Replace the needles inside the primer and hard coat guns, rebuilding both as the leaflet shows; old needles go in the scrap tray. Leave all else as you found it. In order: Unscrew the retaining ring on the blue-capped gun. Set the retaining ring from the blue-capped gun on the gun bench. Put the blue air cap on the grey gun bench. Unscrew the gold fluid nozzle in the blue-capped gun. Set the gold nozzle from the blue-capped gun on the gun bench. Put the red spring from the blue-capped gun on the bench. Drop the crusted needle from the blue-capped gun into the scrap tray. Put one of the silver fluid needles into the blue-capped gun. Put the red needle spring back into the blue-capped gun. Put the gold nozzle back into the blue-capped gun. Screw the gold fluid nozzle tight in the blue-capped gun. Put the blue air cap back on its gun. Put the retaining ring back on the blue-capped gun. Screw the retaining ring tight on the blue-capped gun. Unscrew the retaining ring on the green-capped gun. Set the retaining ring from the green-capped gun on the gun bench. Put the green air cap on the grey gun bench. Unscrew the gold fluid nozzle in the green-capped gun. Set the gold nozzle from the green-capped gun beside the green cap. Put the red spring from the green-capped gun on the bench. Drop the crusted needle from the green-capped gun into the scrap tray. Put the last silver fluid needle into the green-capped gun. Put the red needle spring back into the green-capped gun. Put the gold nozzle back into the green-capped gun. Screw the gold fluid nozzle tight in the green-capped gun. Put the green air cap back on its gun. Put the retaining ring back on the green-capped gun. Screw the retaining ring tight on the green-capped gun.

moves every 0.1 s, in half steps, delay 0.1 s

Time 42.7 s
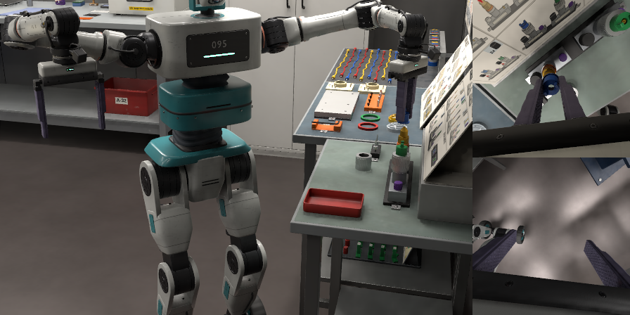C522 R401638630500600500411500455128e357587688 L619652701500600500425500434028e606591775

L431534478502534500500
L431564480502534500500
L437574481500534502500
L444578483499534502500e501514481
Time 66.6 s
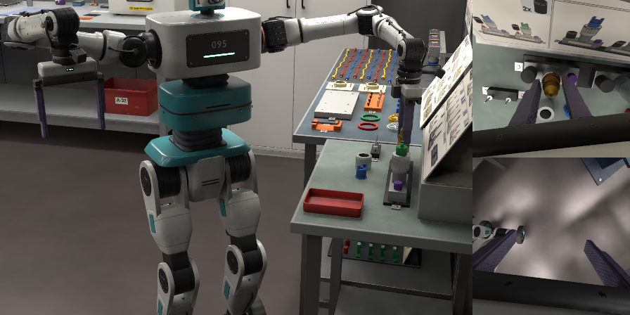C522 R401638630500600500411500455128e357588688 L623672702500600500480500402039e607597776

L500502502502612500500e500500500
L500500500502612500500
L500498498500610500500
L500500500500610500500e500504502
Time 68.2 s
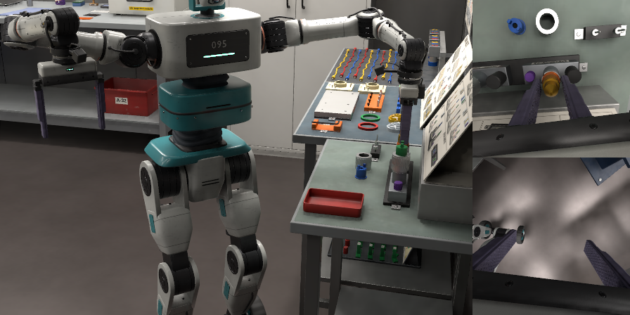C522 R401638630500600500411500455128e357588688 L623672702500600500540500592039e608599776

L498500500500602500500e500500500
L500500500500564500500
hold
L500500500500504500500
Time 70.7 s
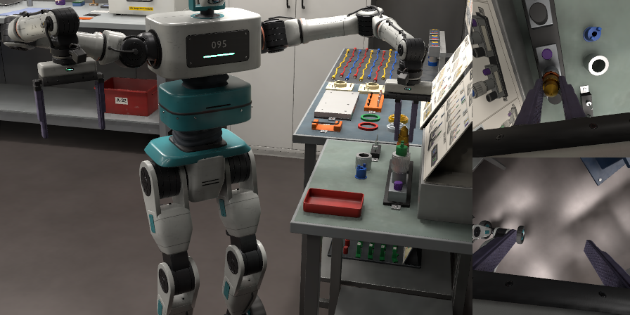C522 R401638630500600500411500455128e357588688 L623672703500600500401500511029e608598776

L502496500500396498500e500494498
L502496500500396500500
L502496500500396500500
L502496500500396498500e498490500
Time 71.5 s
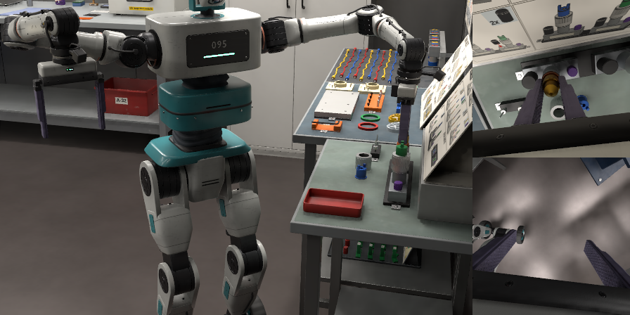C522 R401638630500600500411500455128e357588688 L623672702500600500488500401029e607597775

L502496500500396498500
L502496500500396500500
L502496500500396500500e498492500
L502496500500404498500
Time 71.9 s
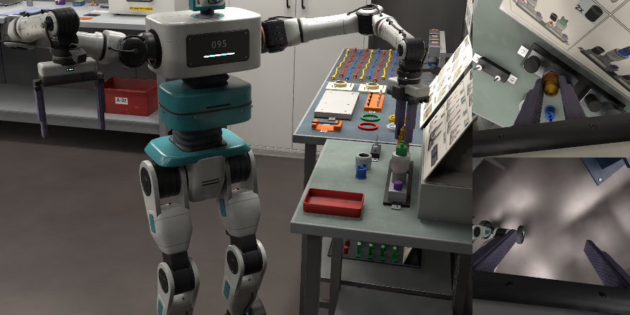C522 R401638630500600500411500455128e357588688 L623671702500600500562500421029e607596775

L502498501500440500500
hold
hold
L498500500500500500500
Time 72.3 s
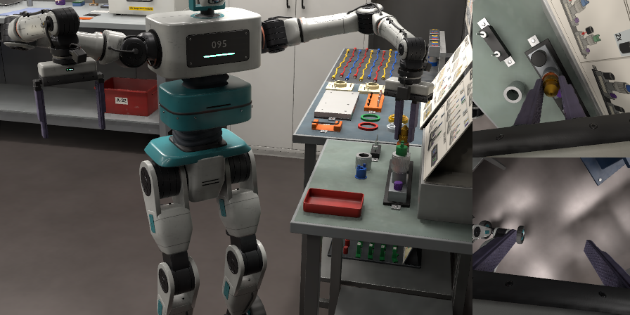C522 R401638630500600500411500455128e357588688 L623671702500600500580500440029e607595775

hold
hold
L500482500
L500464500
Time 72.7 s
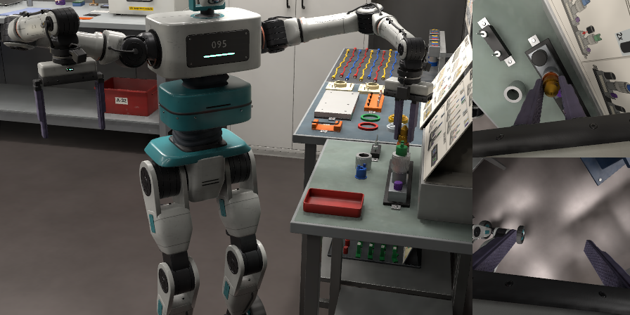C522 R401638630500600500411500455128e357588688 L623670702500600500580500440029e607595776

L500448500
L497440503
L482430511500504500500
L465434525500508500500e495482530
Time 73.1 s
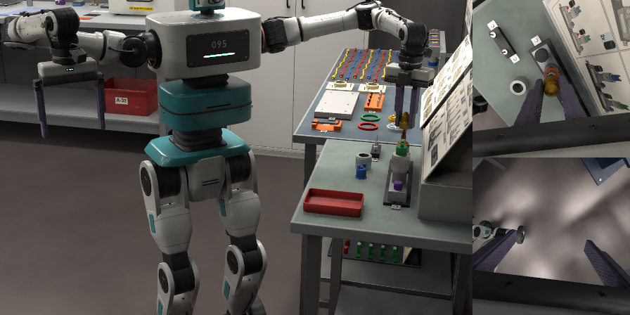C522 R401638630500600500411500455128e357588688 L621657703500600500580500439029e607592777

L447474542502508500500
L431522555502508500500
L429554555500508502500
L434568550500510502500
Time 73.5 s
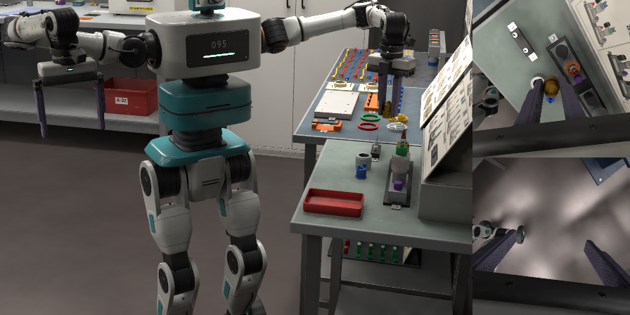C522 R401638630500600500411500455128e357588688 L608658714501600499576499435029e606596789

L440576546502510501500
L443582543500508502500
L450588538500508502500
L457590534500510502500
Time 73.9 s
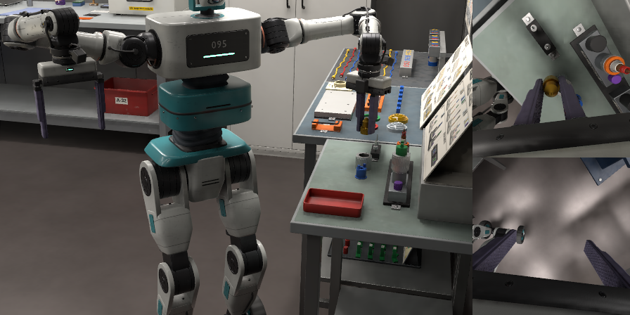C522 R401638630500600500411500455128e357588688 L596676723501600500571500430029e606603797

L469590524500508502500
L479584516498506500500
L489560507498504500500
L497534503
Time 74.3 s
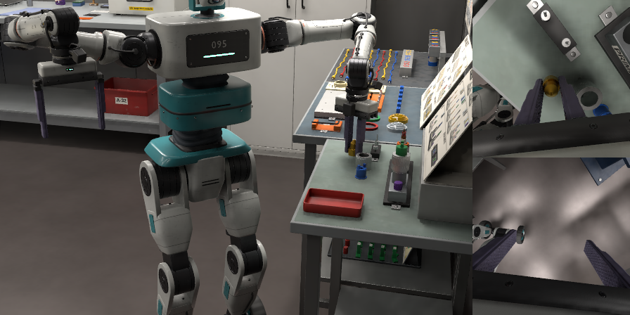C522 R401638630500600500411500455128e357588688 L591694727500600500567500426029e605607798

L500516500
hold
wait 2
L500502500500500500519
hold
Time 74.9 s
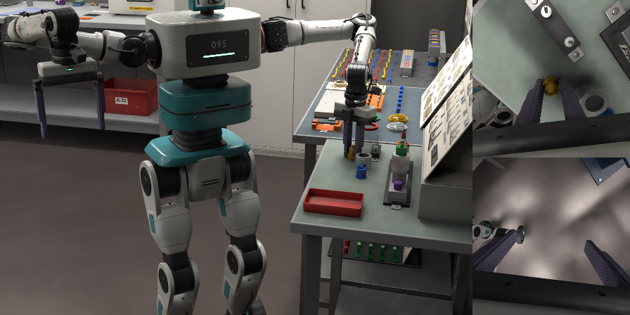C522 R401638630500600500411500455128e357588688 L591695727500600500567500426029e606607798

hold
hold
hold
hold
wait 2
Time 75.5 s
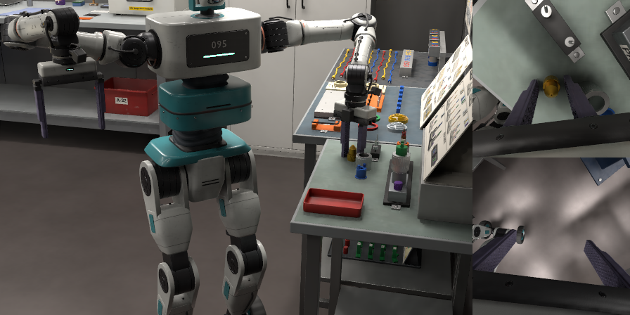C522 R401638630500600500411500455128e357588688 L591696727500600500567500426048e606607798

L502482500
L502462500
L500444500
L500434500500500500480
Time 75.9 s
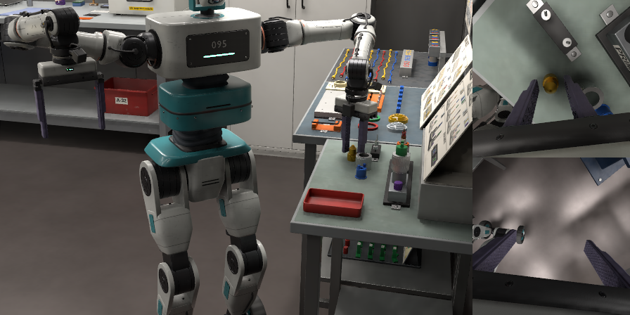C522 R401638630500600500411500455128e357588688 L591688727500600500567499426048e605607800

L512424491502496500500
L526418479502492500500
L544424464500490502500
L560434454500488500500
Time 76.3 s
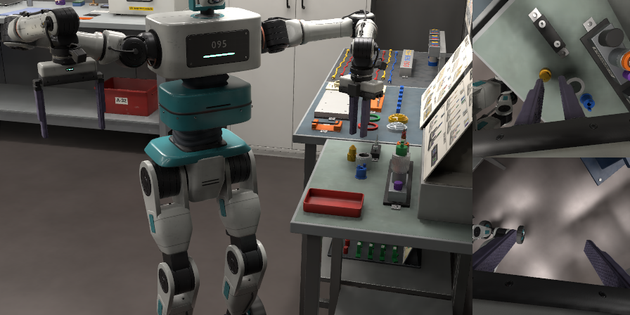C522 R401638630500600500411500455128e357588688 L597671723500600500571500429028e605604798

L569444447502488500500
L573454444500488500500
L576464441500488500500
L578472441500488498500
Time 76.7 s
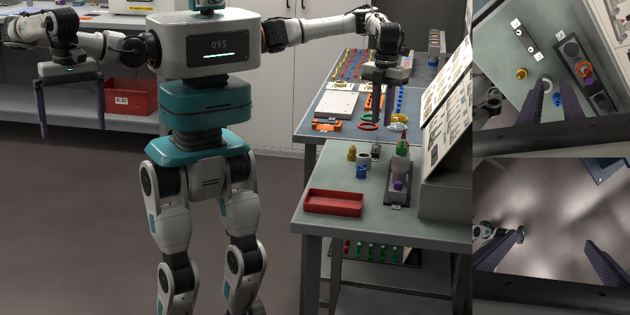C522 R401638630500600500411500455128e357588688 L612661711499600500577501436028e607598785

L566486450500490498500
L548498463500494498500
L526502481e498490478
hold
